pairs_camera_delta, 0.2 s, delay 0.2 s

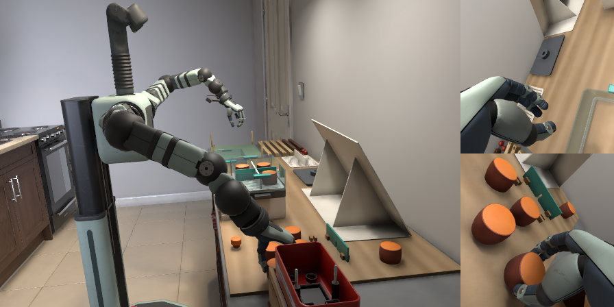R 104 245 765, 5 97 23, 96 -11 24, 41, tips 12 12 104, 20 66 105, 5 66 105, -9 35 48. L 27 -133 1605, 6 97 23, -91 -4 41, 16, tips 13 -25 104, 20 -54 105, 5 -53 105, -8 -34 55. Base. Camera 462, -6 -97 -23

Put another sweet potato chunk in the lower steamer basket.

R: position x=-1 y=-20 z=-5 grip=-15 thumb thumb_x=+0 thumb_y=+12 thumb_z=-2 index index_x=-1 index_y=-6 index_z=-1 middle middle_x=+0 middle_y=-6 middle_z=-1 ring ring_x=+0 ring_y=+1 ring_z=-1 | L: rotation rx=-0.1 ry=+0.0 rz=+0.0 grip=+1 thumb thumb_x=+0 thumb_y=+0 thumb_z=+0 middle middle_x=+0 middle_y=+0 middle_z=+0 ring ring_x=+0 ring_y=+0 ring_z=-1 | base forward=+0 left=+0 turn_left=+0.0
